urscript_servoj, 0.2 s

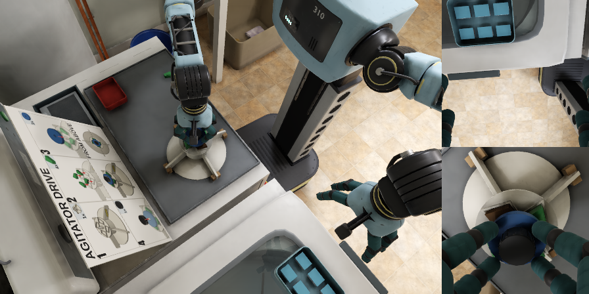R joints 88 1 -86 72 87 -93 100, 476 65 135, 0 0 -100, 87 -49 0, 28, tips 19 -22 131, 19 22 131, -19 23 131, -19 -22 131. L joints 24 114 -8 107 -63 100 -78, 349 450 300, 0 0 -100, 0 -100 0, 112, tips 19 66 131, 19 -66 131, -19 -66 131, -19 66 131. Torso joints 755. Base. Camera 648 421 882, -25 -35 -90, -86 51 4
servoj([1.5397, 0.0237, -1.5029, 1.2541, 1.5207, -1.6203, 1.7431]) # right
rq_move(191) # right
set_thumb([0.019, -0.022, 0.131]) # right
set_index([0.019, 0.022, 0.131]) # right
set_middle([-0.019, 0.023, 0.131]) # right
set_ring([-0.019, -0.022, 0.131]) # right
servoj([0.4247, 1.9962, -0.1434, 1.8693, -1.1032, 1.7371, -1.3545]) # left
rq_move(0) # left
set_thumb([0.019, 0.066, 0.131]) # left
set_index([0.019, -0.066, 0.131]) # left
set_middle([-0.019, -0.066, 0.131]) # left
set_ring([-0.019, 0.066, 0.131]) # left
set_torso([0.755])
set_base([0.000, 0.000, 0.0000])

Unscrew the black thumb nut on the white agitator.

servoj([1.5534, 0.0256, -1.5111, 1.2559, 1.5354, -1.6179, 2.3809]) # right
rq_move(214) # right
set_thumb([0.019, -0.017, 0.131]) # right
set_index([0.019, 0.017, 0.131]) # right
set_middle([-0.019, 0.019, 0.131]) # right
set_ring([-0.019, -0.017, 0.131]) # right
servoj([0.4186, 1.9986, -0.1323, 1.8638, -1.0992, 1.7426, -1.3555]) # left
set_torso([0.752])
